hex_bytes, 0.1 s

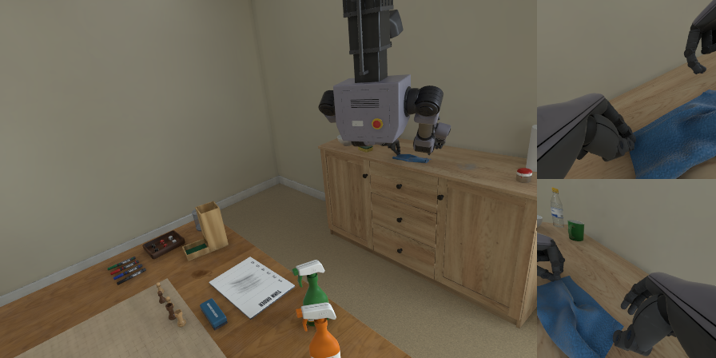R 887 827 2018, -25 94 21, 51 -5 86, 34, tips 15 22 124, 23 72 125, 5 71 125, -11 40 66, -27 38 59. L 739 862 2161, 36 93 3, -73 30 -62, 0, tips 13 -42 124, 20 -48 125, 5 -49 126, -12 -43 56, -28 -40 51. Base. Camera 1737, -6 39 92, 99 16 0

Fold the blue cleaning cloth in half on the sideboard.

83A82087A7F97C47FB9C7800800800800800800800800800800800800800800800800800800800800800FF3800800800800800800800800800800800800800800800800800800
